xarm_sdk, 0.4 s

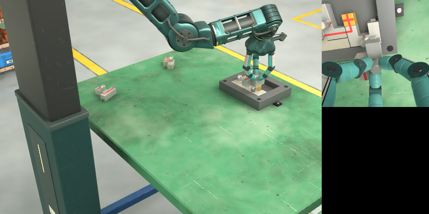R 546 -140 114, 1 3 -100, -63 -77 -3, 10, tips 0 -13 152, 12 7 152, -11 6 152. Base. Camera -481 -998 806, 50 69 -53, 80 -60 -2
arm.set_servo_cartesian([545.8, -139.9, 114.5, -178.4, 0.9, -39.3])
arm.set_gripper_position(55)
arm.move_thumb(0.0, -12.7, 151.9)
arm.move_index(12.0, 6.9, 151.9)
arm.move_middle(-11.0, 6.3, 151.7)
base.move(0.0, 0.0, 0.0)

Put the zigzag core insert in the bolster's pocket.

arm.set_servo_cartesian([553.0, -139.9, 111.1, -178.6, 1.3, -39.3])
arm.set_gripper_position(112)
arm.move_thumb(0.0, 13.3, 134.9)
arm.move_index(-19.0, -8.1, 127.4)
arm.move_middle(19.0, -7.7, 129.7)
base.move(57.6, -0.1, -0.1)
